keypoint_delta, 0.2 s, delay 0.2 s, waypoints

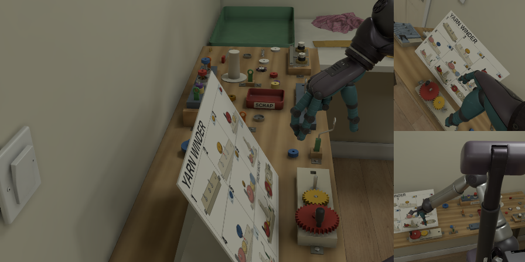R 234 479 864, -1 100 -2, -98 -1 -19, 95, tips 15 -8 124, 24 102 125, 6 102 125, -10 40 66, -21 39 60. Base. Camera 673, -2 48 88, 100 3 0

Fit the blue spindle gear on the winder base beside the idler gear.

R519508566506499501498501499t500500500i500501500m500501500r500499500l500500499
